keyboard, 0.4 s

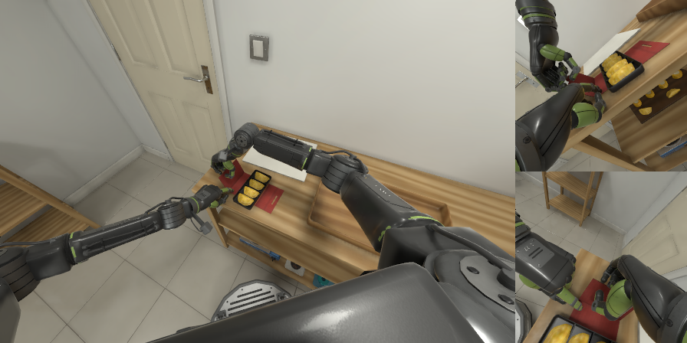R -134 533 423, -2 98 -20, -87 9 48, 7, tips 17 29 106, 19 60 105, 6 43 74, -10 40 66, -21 39 60. L -146 604 346, 16 95 26, -50 31 -81, 0, tips 32 -78 94, 29 -110 121, 5 -40 64, -10 -38 59, -22 -38 54. Base. Head -14 50. Camera 593, 0 77 64, 100 0 0

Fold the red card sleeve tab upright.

R> a19 f12 w14 i2 l1 z2 index 0 3 2
